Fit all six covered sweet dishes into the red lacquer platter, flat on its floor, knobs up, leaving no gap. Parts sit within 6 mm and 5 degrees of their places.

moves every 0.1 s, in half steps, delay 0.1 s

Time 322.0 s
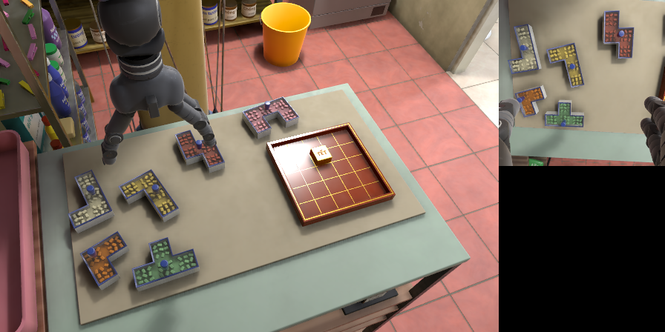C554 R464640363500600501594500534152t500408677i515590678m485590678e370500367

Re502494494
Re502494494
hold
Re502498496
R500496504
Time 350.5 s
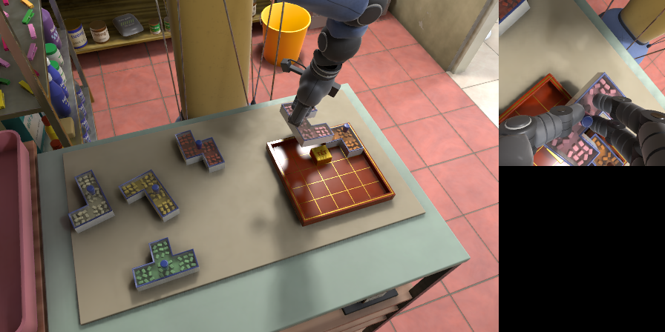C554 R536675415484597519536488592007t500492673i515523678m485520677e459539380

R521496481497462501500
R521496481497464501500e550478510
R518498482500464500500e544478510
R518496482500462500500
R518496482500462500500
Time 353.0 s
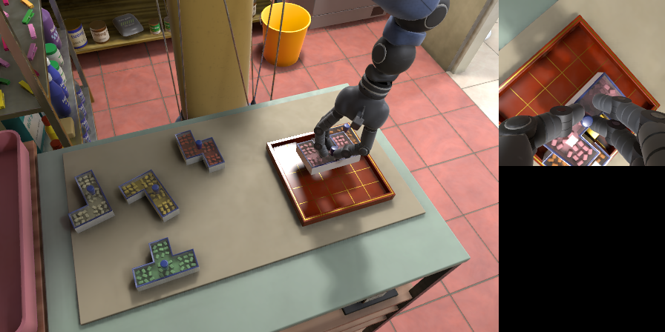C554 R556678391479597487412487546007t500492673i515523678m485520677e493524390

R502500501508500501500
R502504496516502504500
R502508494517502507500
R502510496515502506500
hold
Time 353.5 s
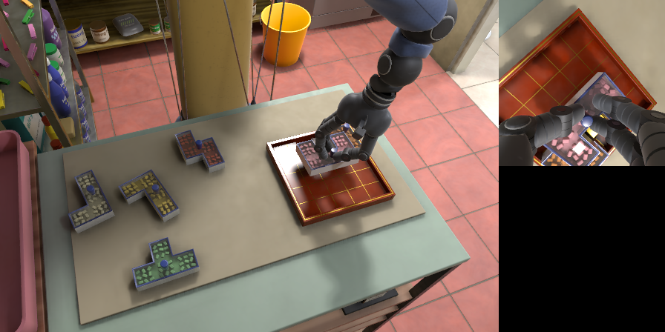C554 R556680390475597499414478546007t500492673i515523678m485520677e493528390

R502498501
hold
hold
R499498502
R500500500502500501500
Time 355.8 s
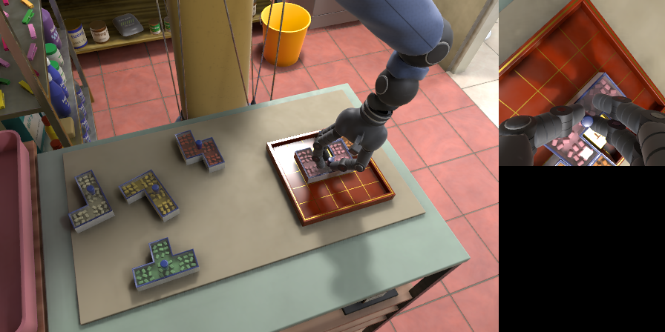C554 R556688390475597501414477546008t500492673i515523678m485522678e495535391

R499484502t500496500i500504500m500502500
R498462504t500496501i500502500m500502500
R490442504i500499500e488454493
R474434506497498501500t500492502i500497500m500501500e480444492
R443448513494496504500t500490502m500498500
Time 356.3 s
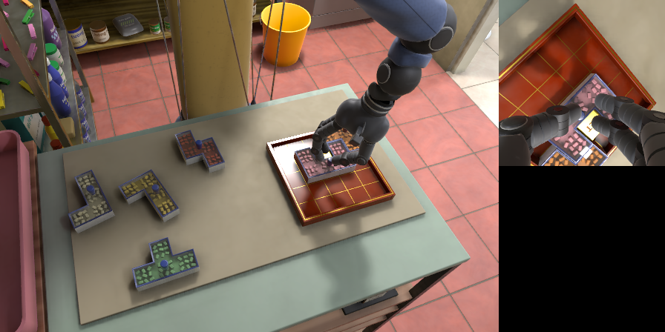C554 R554680390475597500414478546014t500488674i515525678m485524678e493529390

R412468518491494507500t500491502m500498500
R399484519490492509500t500494501
R396490520490492509500t500497501
R396496520491492507500t500498501
R398496520489492506500e461480490
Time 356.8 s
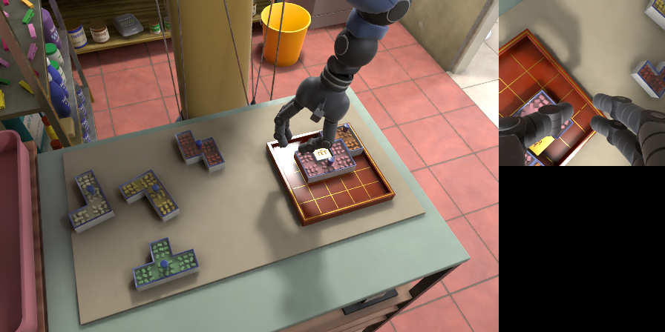C554 R529673394470595489412477542023t500477676i515523678m485522678e480518385

R396498522488492508500
R398496522488492508500
R396496520489492506500
R396502520489492506500
R398506521488494508500e475506492
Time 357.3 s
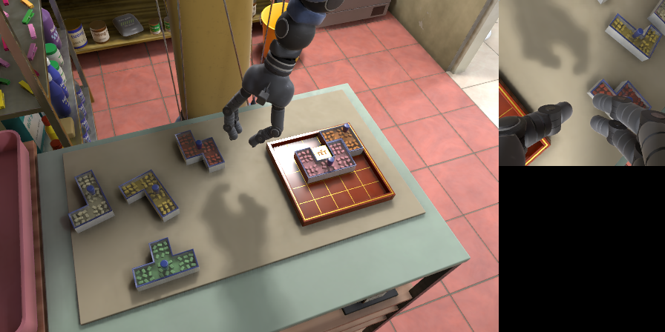C554 R501673398467592477410478538024t500476677i515523678m485522678e469514383

R400512521490494509500e482510492
R412518518491494507500
R428524516491494505500
R454522511e481536494
R478516506497498501500e474538494
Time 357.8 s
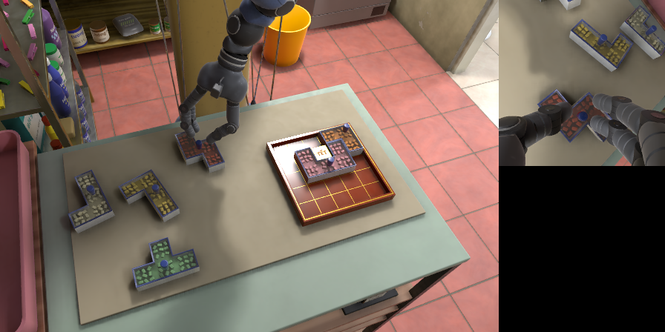C554 R477678402465588467409476534024t500476677i515523678m485522678e463518381

R492508503
hold
hold
R503498503
R500500504
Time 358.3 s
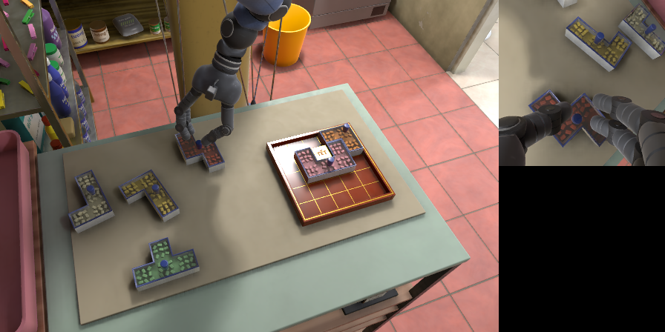C554 R475680402465587466409476534024t500476677i515523678m485522678e460522380

R502510505
R503522508
R503532508
R502534505
R502524501
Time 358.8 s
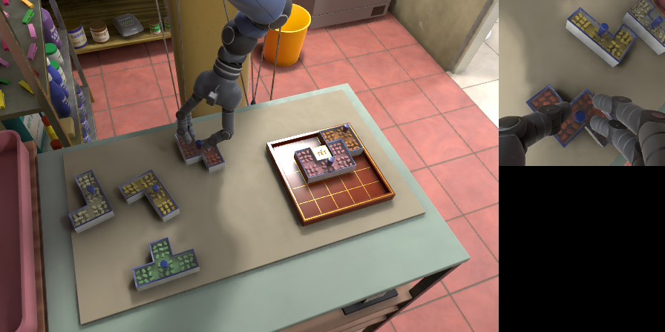C554 R475687403465587466409476534024t500476677i515523678m485522678e462529380

R501512503
R501504503
Rt500499500
Rt500498501
hold
Rt500498501m500494501
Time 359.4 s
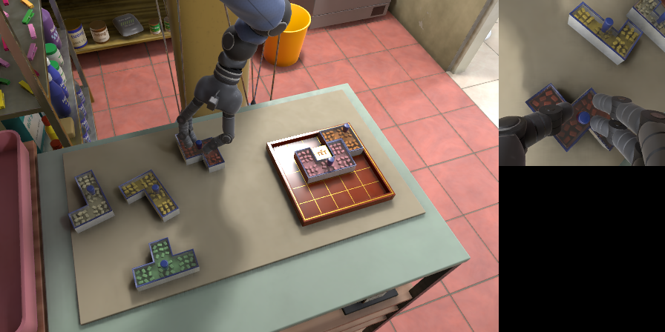C554 R476689403465587466409477534022t500478676i515523678m485522678e462530380

Rt500508501m500487495
Rt500515496m500487495
Rm500487495
R499500502499500502500m500487494
hold
hold
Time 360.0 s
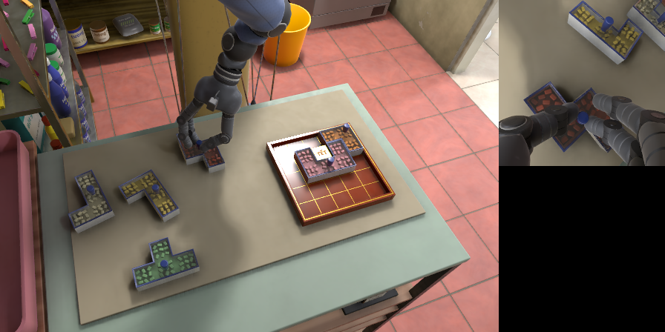C554 R475689403465587466409477534011t500485675i515523678m485514675e462531380

Rm500488495
hold
hold
R501480503
R503460503
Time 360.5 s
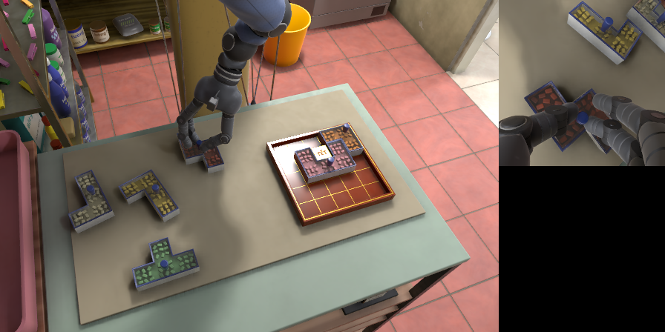C554 R475689403465587466409476534011t500485675i515523678m485514675e462531380

R515440500500494500500
R532430496500484500500e507438505
R553434487500474500500e522438509
R567448485499468502500
R572464482499464502500
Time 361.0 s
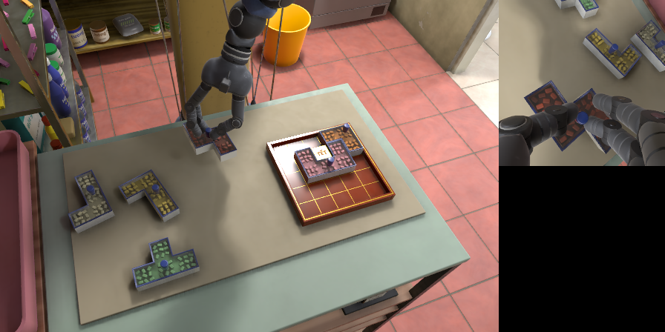C554 R486672400471587460404476517011t500485675i515523678m485514675e467515382

R572480482500464500500
R573488481500464500500e502498501
R571494480500462500500e477522493
R570498482500462500500e475522492
R570498483498462499500e487516495
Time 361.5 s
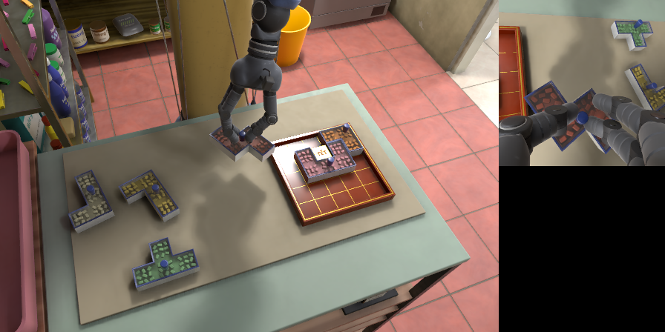C554 R504670395484587454404475487011t500485675i515523678m485514675e468514382

R574496483499462497500e470526490
R572498482501464498500e454538485
R570498482501464498500e442544484
R569496481499462497500e442544484
R569496481499462497500
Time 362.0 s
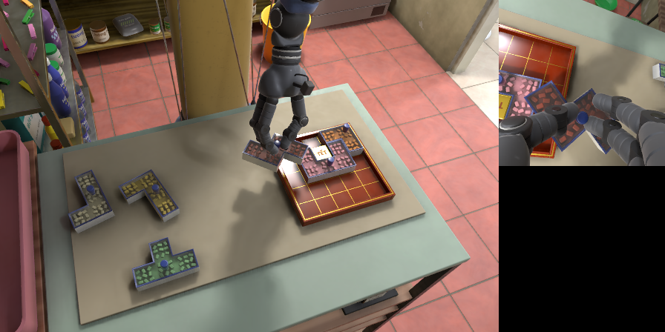C554 R524670389501587451414476455011t500485675i515523678m485514675e462521380

R570498482499462497500
R572498482498462499500
R572496482500462500500e452536491
R571496480501462498500e447534491
R566500477502462496500
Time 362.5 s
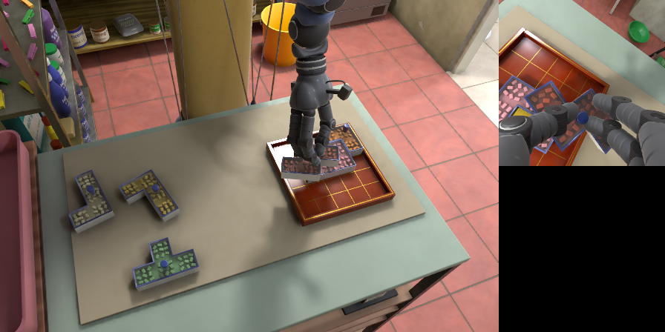C554 R546670383519587455438475426011t500485675i515523678m485514675e453528379

R569500479501462498500
R568506483501464498500
R557522487501470498500
R539534490501478498500
R521530496499488497500
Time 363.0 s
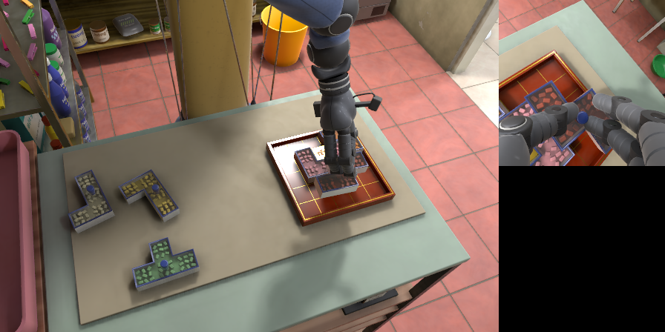C554 R561674378530587462461476411011t500485675i515523678m485514675e454528379

R506520500
R500510504501498498500
hold
hold
hold
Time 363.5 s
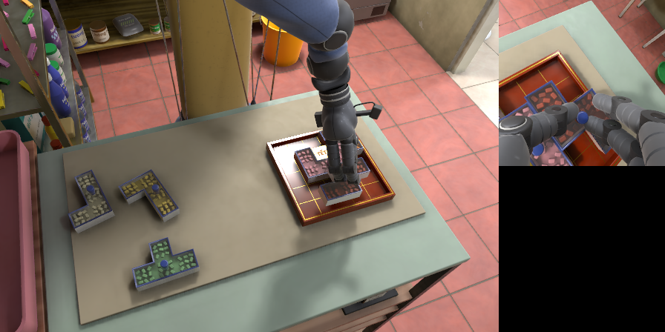C554 R563678377533587464464476410011t500485675i515523678m485514675e454532379

hold
R499502502500498500500
R499508502498496499500
R499512502
R499514502
R502518501
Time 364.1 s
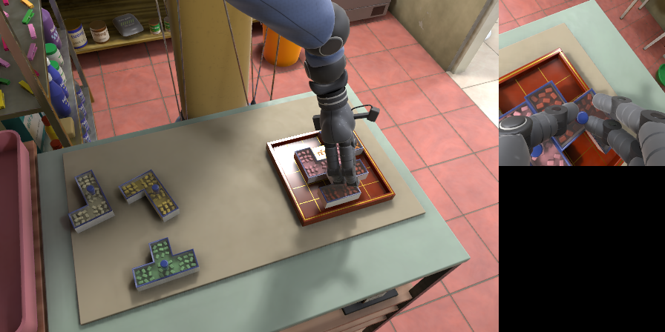C554 R562681377534587464466476409011t500485675i515523678m485514675e454534379

R501520503
R501520503499502502500
R501518503
R503512503
R501506503
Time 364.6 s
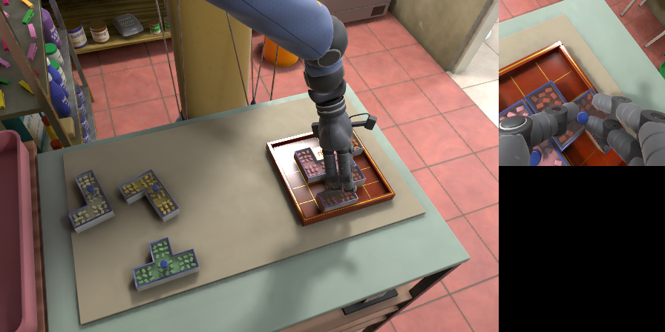C554 R562687377533587463465475410011t500485675i515523678m485514675e455538379

hold
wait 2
R501500503t500506497m500491496
R501502503t500502499m500497499
R501502503t500499500i500501500m500501500
R501500503t500497500i500503500m500502500
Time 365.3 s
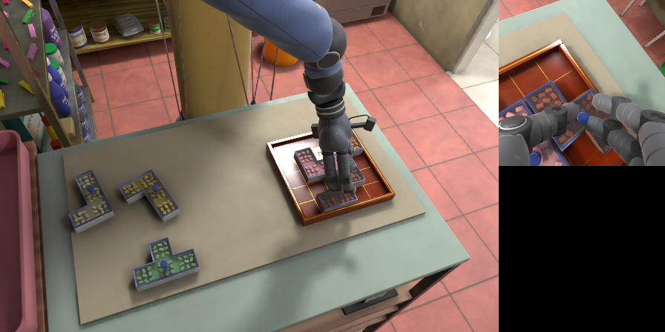C554 R562687377533587463465475410011t500485675i515523678m485514675e456539379

R501484503i500502500m500502500
R499464502500502500500i500499500
R488444502500506500500t500499500
R475436503500510500500t500496501m500502501
R448452500498522499500t500495501m500504502e469472496
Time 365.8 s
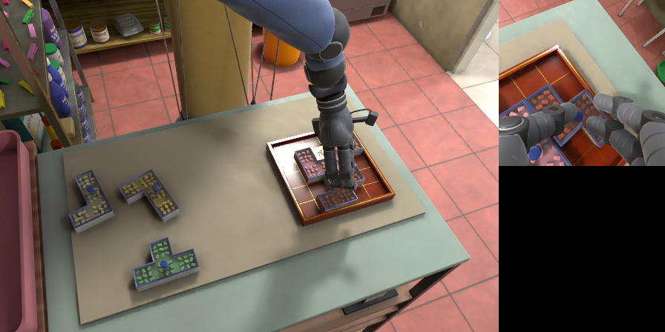C554 R561681377533587463463475410016t500482675i515524678m485517675e454534379

R425472497498532499500t500495501m500504502e466486499
R416486500498536499500m500504502
R415492497498536499500e446526495
R415498497498536499500e440546499
R411500495496538500500e455538499
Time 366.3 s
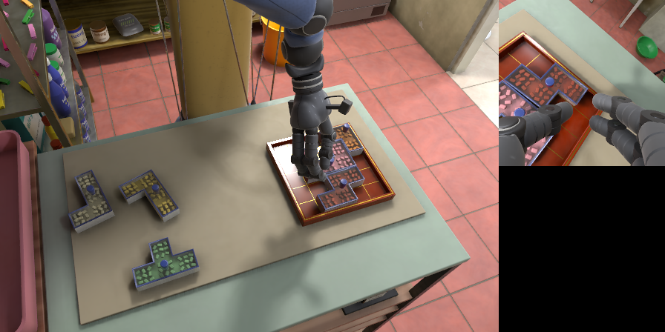C554 R542673376523586454440475424023t500477676i515523678m485521678e442532377

R412498498496538500500
R416496498497536501500
R414502499497536503500m500501500
R415500497497538503500
R413500496497538501500e493496501
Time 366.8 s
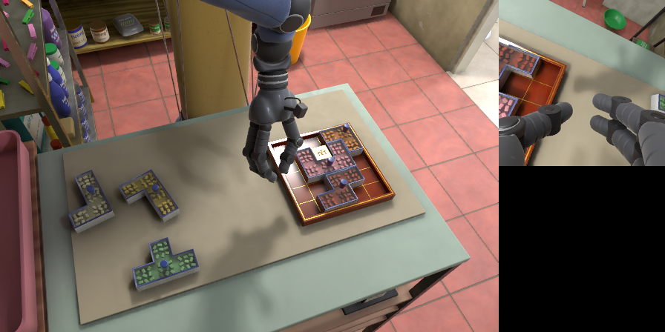C554 R517673374507585447418475449023t500477676i515523678m485522678e432537377

R413498496497538501500e499482502
R411498495497538503500e497490503
R413496496497538503500e487496501
R412504498497538503500e493496501
R413498496497538503500e510466498
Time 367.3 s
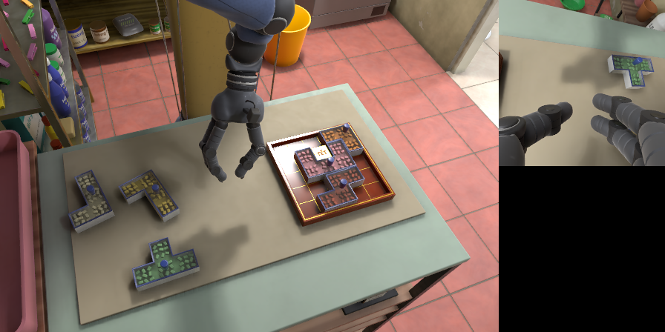C554 R493673373488583446406474480024t500477676i515523678m485523678e429535377

R413498496498538504500e510460498
R415498495498536504500
R413504496497536503500
R411512495497536503500e465510501
R422518496498534504500
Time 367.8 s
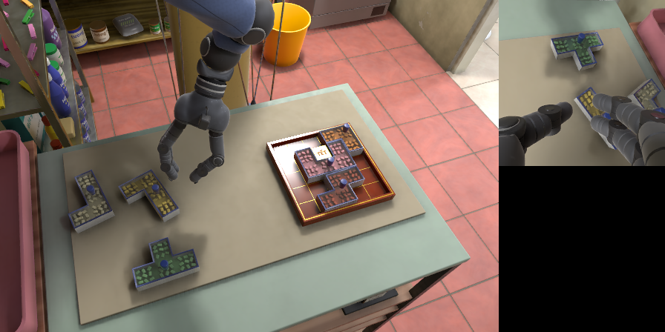C554 R469674371470582451405473513024t500477676i515523678m485523678e425529377

R437522495499528502500
R461522501499518502500
R480518502499510502500
hold
R501500503
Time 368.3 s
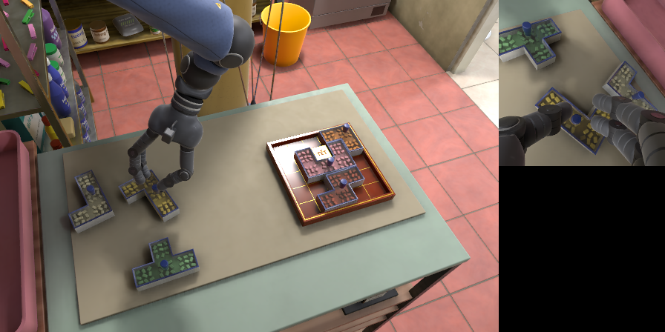C554 R454680370459581458410472534024t500477676i515523678m485523678e420533378

hold
hold
R502510501
R502524501
R501532503
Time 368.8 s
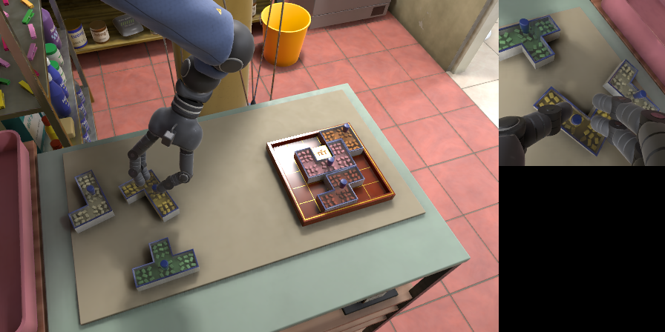C554 R453682370459581458410472534024t500477676i515523678m485523678e420534378

R502532505
R502522505
R501512503
R501504503
Rt500498501
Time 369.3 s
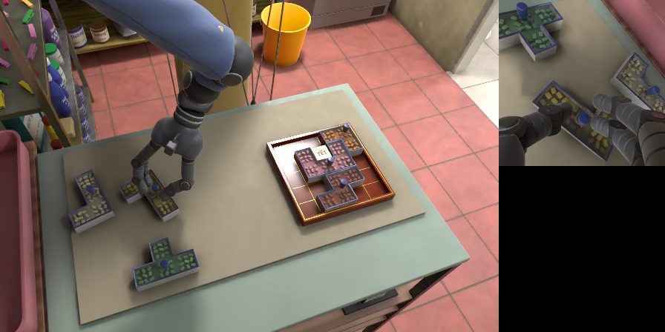C554 R454689370459581458410472534023t500478676i515523678m485523678e422540378

hold
hold
Rt500498501m500487495
Rt500514497
Rm500487495
Rm500487495
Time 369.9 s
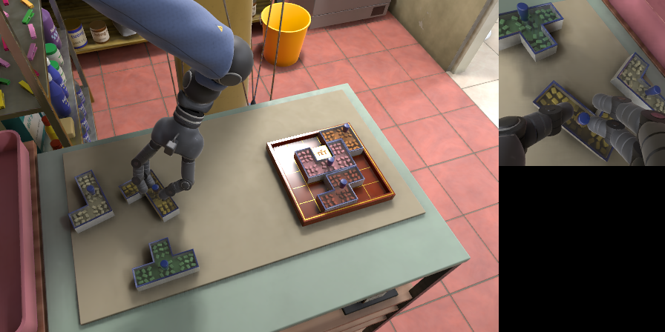C554 R454689370459581458410472534018t500479676i515523678m485516676e421540378

Rt500509497m500487494
hold
hold
hold
Rm500488495
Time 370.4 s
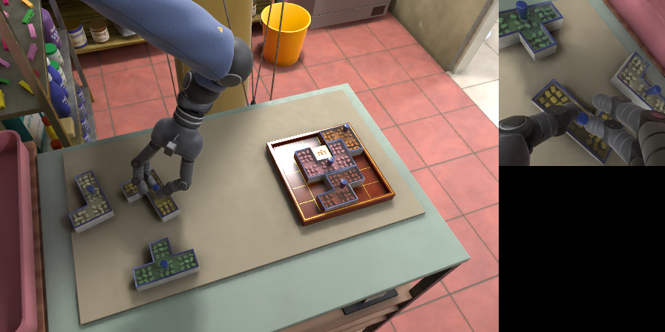C554 R454689370459581458410472534011t500485675i515523678m485514674e422540378

hold
hold
R501480503
R505460504500498500500
R522446514500490500500e505462498
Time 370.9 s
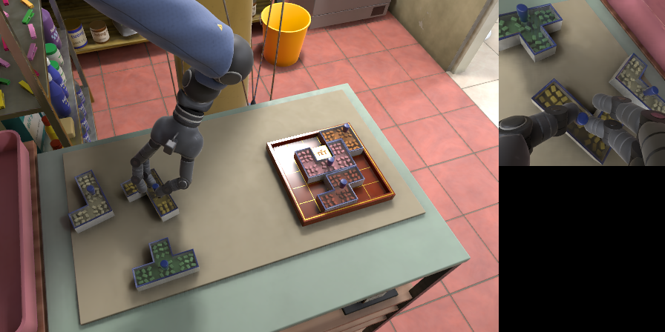C554 R454687370459581458410472534011t500485675i515523678m485514674e421540378

R544442525499482502500e546446493
R566450534499472502500e578442494
R581466540499466502500e581464497
R584480542499464502500e570492499
R582490543499464502500e560508501
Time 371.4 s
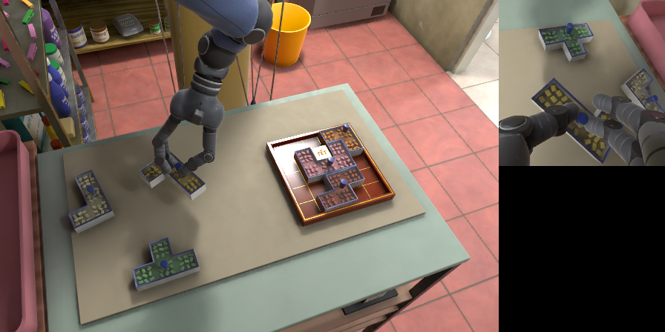C554 R472675378471580448405471509011t500485675i515523678m485514674e439527377

R579496544499464502500
R582496543500462500500
R583498545500462500500e554506505
R582498543500464500500
R584498544499464502500
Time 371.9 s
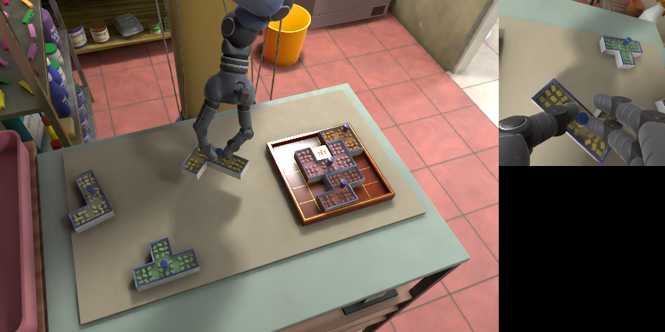C554 R492675388488580441407471479011t500485675i515523678m485514674e453529379

R582498543500462500500
R582496543498462499500
R580496542498462499500e513516501
R580498542500462500500e496518498
R580500542500462500500e489518495
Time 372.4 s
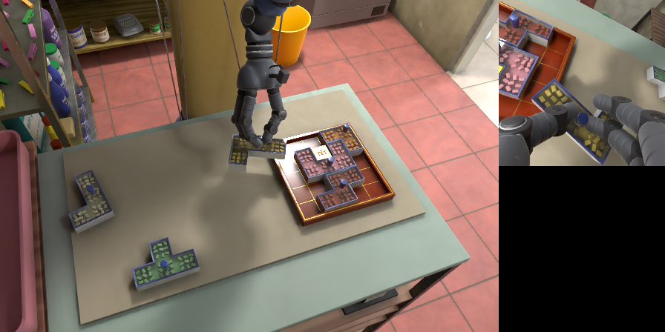C554 R517675399511580440422469445011t500485675i515523678m485514674e466533381

R582500543501462498500e455544494
R579502539498464499500e436564488
R566506534498470499500e424572490
R554504527499474497500e437546495
R533510520501482498500e458522496
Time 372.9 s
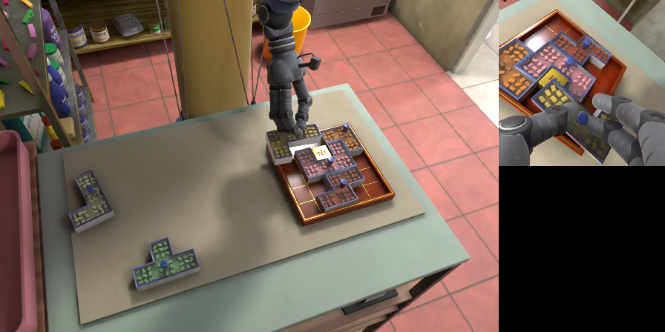C554 R535676408526579445440469426011t500485675i515523678m485514674e459544380

R521506513501490498500
R510500506
hold
hold
hold
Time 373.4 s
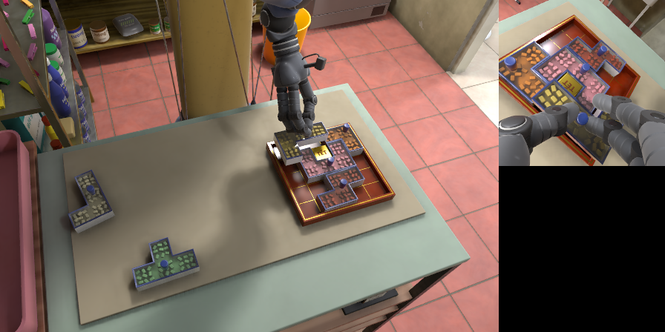C554 R539678410531579447445469422011t500485675i515523678m485514674e455548380

hold
hold
R502496505
hold
hold
R500498504
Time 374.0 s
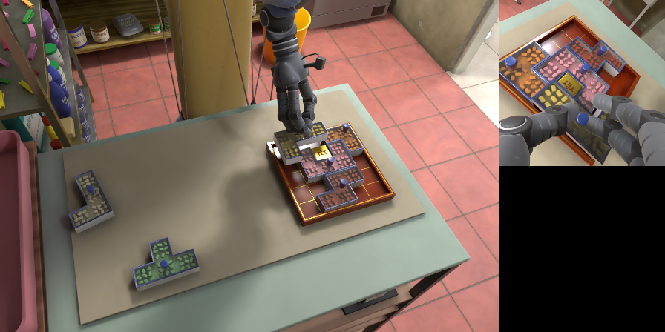C554 R539678410531579447445470422011t500485675i515523678m485514674e455548380

hold
R501498503499498502500
R501500503500498504500
R501502503500498504500
R502504501501498503500
R502506501501500503500
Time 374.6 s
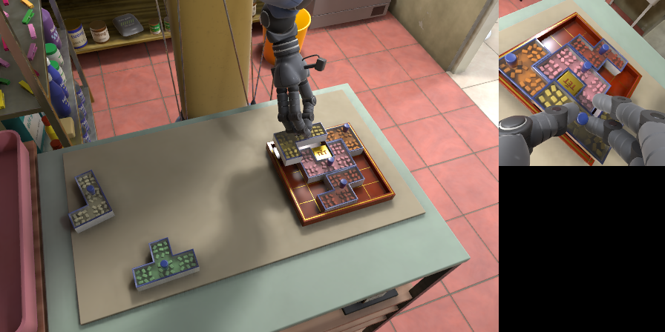C554 R539679410530580448447469421011t500485675i515523678m485514674e456548380

R501510503
R500510504
hold
R501498503
hold
hold
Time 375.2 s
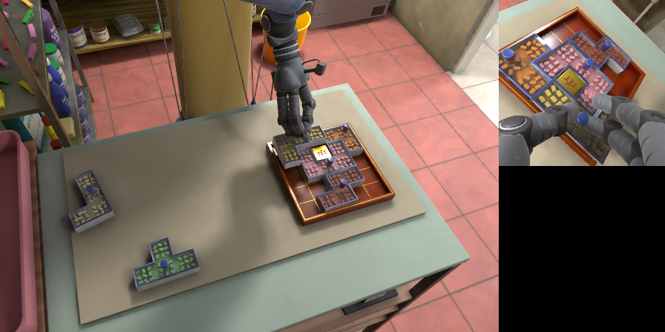C554 R539682410529581449447469421011t500485675i515523678m485514674e456549380

R501506503
R501516503
R500520504e482524501
R501518503e473532502
R501514503e469534502
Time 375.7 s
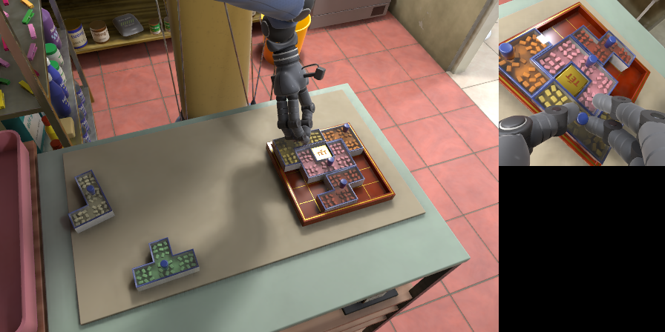C554 R539685410529581449447469421011t500485675i515523678m485514674e455552381

R501506503e471528503
R500500504
hold
hold
hold
R503500503t500504499m500494498
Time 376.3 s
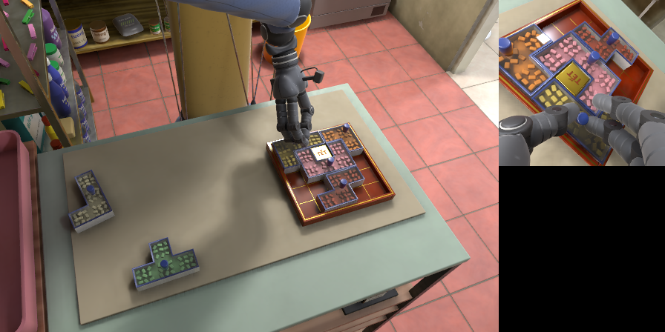C554 R539687410529581449447469421011t500486675i515523678m485514674e450558381

R501502503t500499500m500499500
R501502503t500498500i500502500m500501500
R501500503t500497500i500503500m500502500
R501484503i500501500
R499464502i500499500
R494444493500502500500t500499500i500498500
R484438482t500495501m500501501
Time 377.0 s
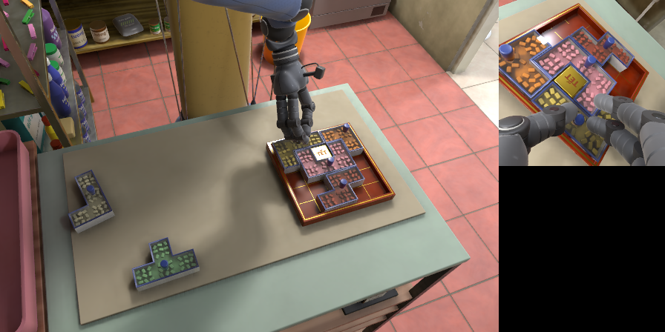C554 R539683409529581449447469421015t500483675i515524678m485517675e450556381

R463452459500504500500t500494501m500503502
R444470438502506501500m500504502
R435482427502506501500t500497501m500504502
R434490425502506501500t500498501
R434494425502506501500
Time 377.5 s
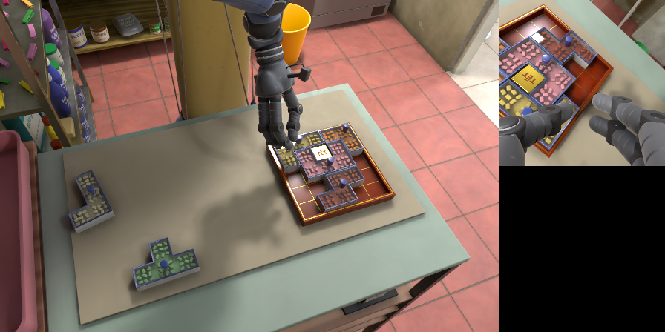C554 R526674394527581448444470423022t500477676i515523678m485521677e431544378

R435494427504506502500
R436494426502506501500
R436496426502506501500
R433498427502506501500e411478517
R433496427503506499500e414476520
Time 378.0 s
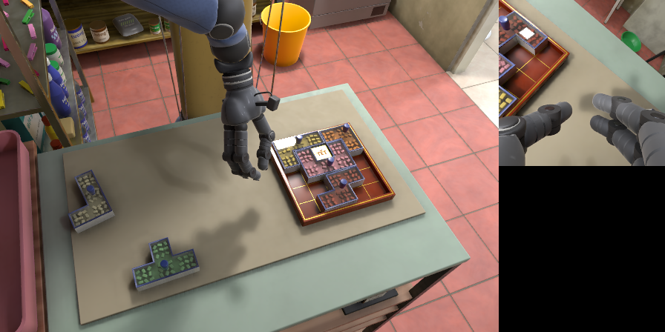C554 R507673373523583449439471426024t500476677i515523678m485522678e404538381

R436494426503506499500
R435496427502506501500
R433496427502506501500
R436494426502506501500
R436496426502506501500
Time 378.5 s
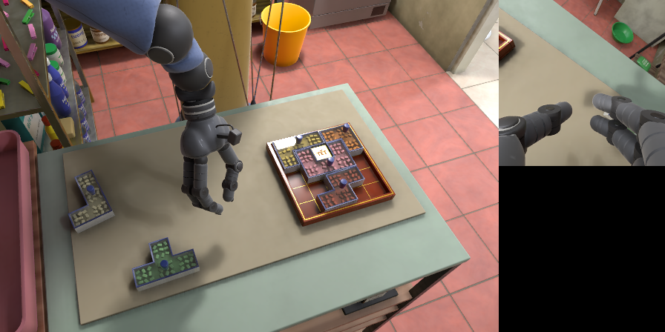C554 R489673352520584450435473429024t500476677i515523678m485522678e384532386

R434500425502506501500e454492518
R433504427503506499500e459494520
R436508430503506499500
R445516440500506500500
R455520451500506500500
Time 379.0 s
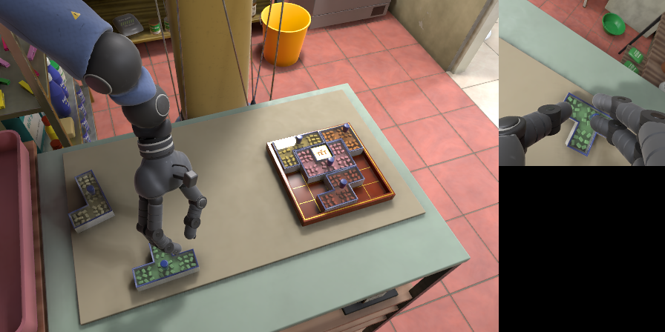C554 R471675332518586451431475432024t500476677i515523678m485522678e372530391

R474520470
R488514486
R496508498
hold
hold
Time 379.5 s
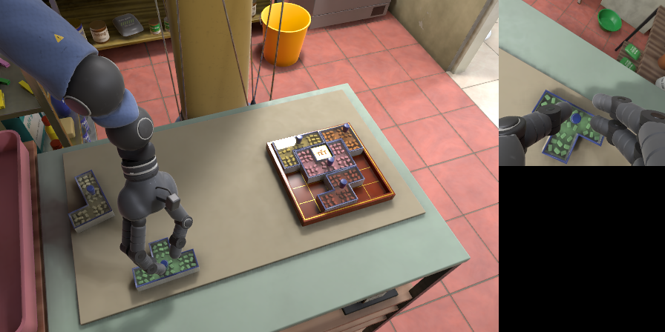C554 R465680326517586451430475433024t500476677i515523678m485522678e370533392

hold
hold
hold
R504496502
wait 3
R498510504
